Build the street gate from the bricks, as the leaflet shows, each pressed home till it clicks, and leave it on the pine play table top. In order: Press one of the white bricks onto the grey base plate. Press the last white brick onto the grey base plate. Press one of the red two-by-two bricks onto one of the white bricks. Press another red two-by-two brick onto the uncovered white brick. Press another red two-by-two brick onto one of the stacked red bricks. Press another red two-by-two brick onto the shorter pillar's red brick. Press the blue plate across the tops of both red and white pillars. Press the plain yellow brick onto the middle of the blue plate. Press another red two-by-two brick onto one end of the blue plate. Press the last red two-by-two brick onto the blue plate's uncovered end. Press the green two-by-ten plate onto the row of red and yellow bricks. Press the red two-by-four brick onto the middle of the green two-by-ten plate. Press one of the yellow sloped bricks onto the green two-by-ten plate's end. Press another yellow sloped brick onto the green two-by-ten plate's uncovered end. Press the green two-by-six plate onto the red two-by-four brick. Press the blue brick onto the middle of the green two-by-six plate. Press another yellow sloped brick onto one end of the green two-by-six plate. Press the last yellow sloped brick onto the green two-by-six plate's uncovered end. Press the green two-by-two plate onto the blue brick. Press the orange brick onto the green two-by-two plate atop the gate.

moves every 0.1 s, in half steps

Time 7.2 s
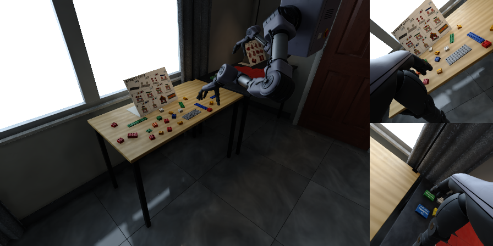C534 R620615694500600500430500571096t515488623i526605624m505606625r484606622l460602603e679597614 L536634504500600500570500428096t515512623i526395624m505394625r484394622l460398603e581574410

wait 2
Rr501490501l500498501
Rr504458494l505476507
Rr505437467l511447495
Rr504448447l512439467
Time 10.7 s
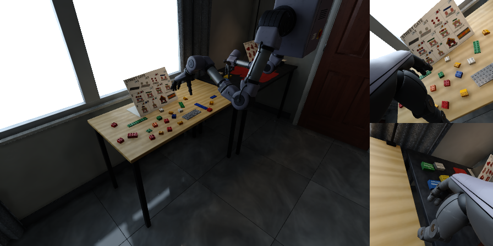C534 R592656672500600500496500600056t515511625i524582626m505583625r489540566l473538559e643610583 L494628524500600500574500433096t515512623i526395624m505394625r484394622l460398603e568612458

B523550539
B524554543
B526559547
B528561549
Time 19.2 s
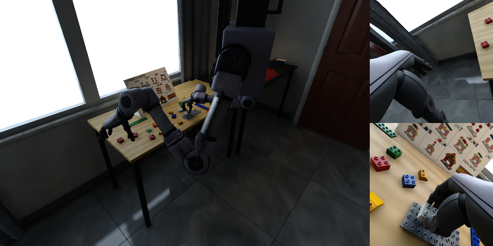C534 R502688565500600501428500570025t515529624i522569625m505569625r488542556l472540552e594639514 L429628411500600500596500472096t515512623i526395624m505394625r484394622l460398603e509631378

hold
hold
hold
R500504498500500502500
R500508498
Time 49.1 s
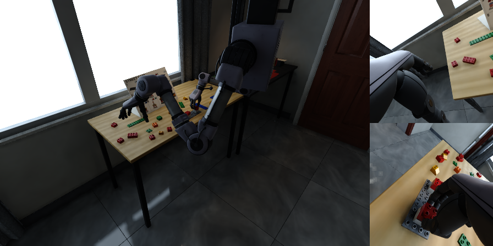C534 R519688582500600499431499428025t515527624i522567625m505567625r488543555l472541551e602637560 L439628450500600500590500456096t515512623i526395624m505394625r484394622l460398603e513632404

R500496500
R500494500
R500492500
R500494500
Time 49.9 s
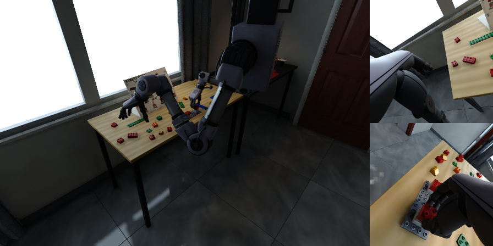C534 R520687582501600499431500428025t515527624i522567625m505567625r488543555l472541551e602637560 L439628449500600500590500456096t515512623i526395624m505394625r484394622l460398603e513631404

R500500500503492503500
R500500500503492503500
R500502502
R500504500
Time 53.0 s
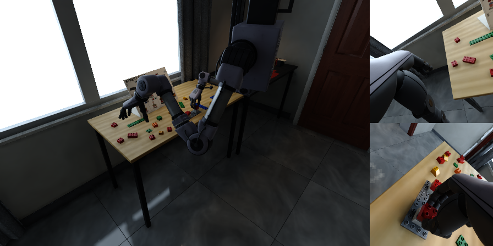C534 R520687582500600500432500426025t514527624i522567625m505567625r488543555l472541551e602637560 L439628449500600500590500456096t515512623i526395624m505394625r484394622l460398603e513631404

R500504500
R500504500
R500504500
R500506500
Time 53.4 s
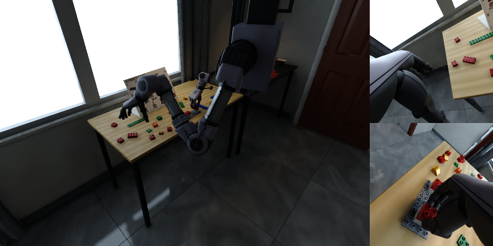C534 R520688582500600500432500426025t514527624i522567625m505567625r488543555l472541551e602637560 L439628449500600500590500456096t515512623i526395624m505394625r484394622l460398603e513631404

R500506500
R502508500
R503512497
R505516497
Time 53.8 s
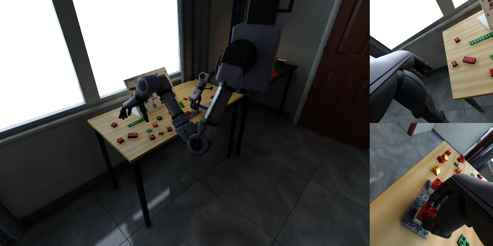C534 R520688582499600500432500426025t514527624i522567625m505567625r488543555l472541551e602637560 L439628450500600500590500456096t515512623i526395624m505394625r484394622l460398603e513631404

R507518496
R507520496
R507522496
hold
R507522496
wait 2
R503510497
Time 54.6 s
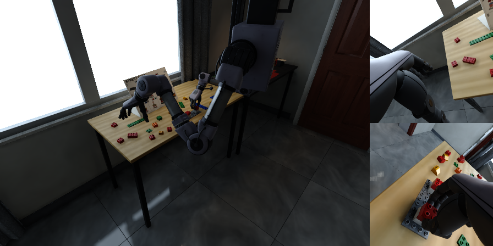C534 R520688582499600500432499426025t514527624i522567625m505567624r488543555l472541551e603637560 L439628450500600500590500456096t515512623i526395624m505394625r484394622l460398603e513631404

R500500500
R500496500
R500494500
R500492500
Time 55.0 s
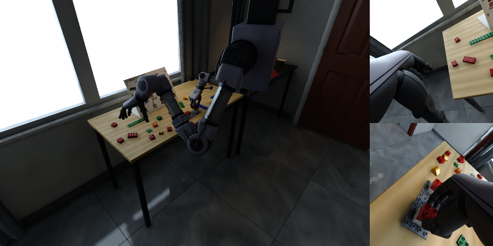C534 R520687582500600500432500426025t514527624i522567625m505567625r488543555l472541551e602637560 L439628449500600500590500456096t515512623i526395624m505394625r484394622l460398603e513632404

R500494500
hold
hold
R498500500
R498500499
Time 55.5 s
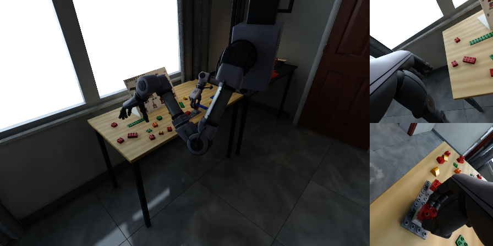C534 R519687582500600500432500426025t514527624i522567625m505567625r488543555l472541551e602637560 L439628449500600500590500456096t515512623i526395624m505394625r484394622l460398603e513631404

hold
R500502498
R500504500
R500504500
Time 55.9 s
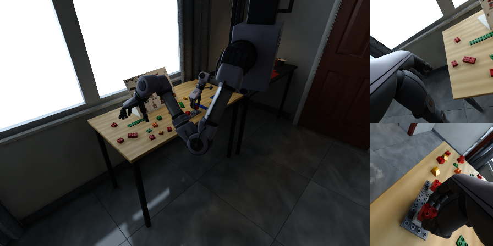C534 R519687582500600500432500426025t514527624i522567625m505567625r488543555l472541551e602637560 L439628449500600500590500456096t515512623i526395624m505394625r484394622l460398603e513631404

R500504500
R500504500
R500506500
R500506500
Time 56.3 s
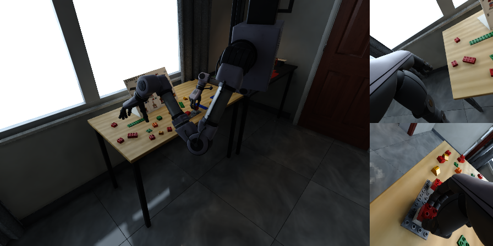C534 R519688582500600500432500426025t514527624i522567625m505567625r488543555l472541551e602637560 L439628449500600500590500456096t515512623i526395624m505394625r484394622l460398603e513631404

R502508500
R503512497
R505514497
R505516497
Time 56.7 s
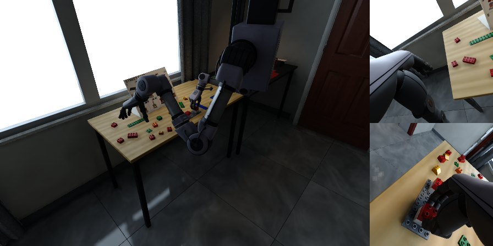C534 R519689582499600500432500426025t514527624i522567625m505567625r488543555l472541551e602637559 L439628449500600500590500456096t515512623i526395624m505394625r484394622l460398603e513631404

R505514497
R507516496
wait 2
R503506497
R500498500t504534486i499482494m500483493
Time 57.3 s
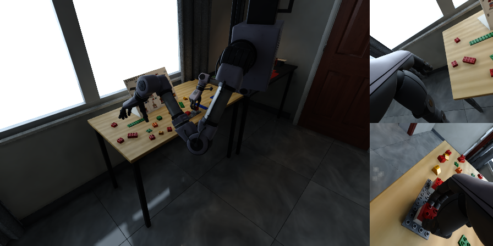C534 R519689582499600500432500426025t514527624i522567625m505567625r488543555l472541551e602637559 L439628450500600500590500456096t515512623i526395624m505394625r484394622l460398603e513632404

R500498500t501512497i499494498m500494498
R498498500t500499500i500501500m500499500
Rm500501500
Ri500501500
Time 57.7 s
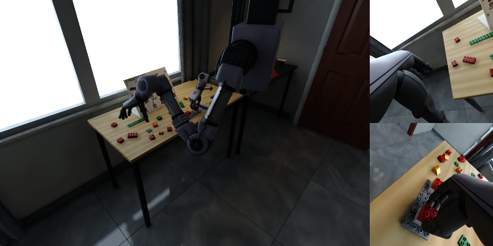C534 R519689582500600500432500426029t514524624i522568625m505569625r488543555l472541551e601637559 L439628449500600500590500456096t515512623i526395624m505394625r484394622l460398603e513631404

Rt500501500i500501500m500501500
Rt500499500i500503500m500503500
Rt501493500i501506500m500507500r500499503l500499502
Rt501491500i501508500m500510500r500497506l501498505
Rt501494500i501505500m500506500r500498507l501497505
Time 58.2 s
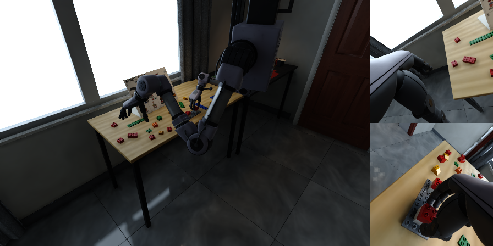C534 R519689582500600500432500426044t515517624i523576625m505577625r488541560l473539554e601637559 L439628449500600500590500456096t515512623i526395624m505394625r484394622l460398603e513631404

Rm500502500r500498506l500498506
Rm500498500r500500505
R500498500t500501500l500500503
R500486500r500500502
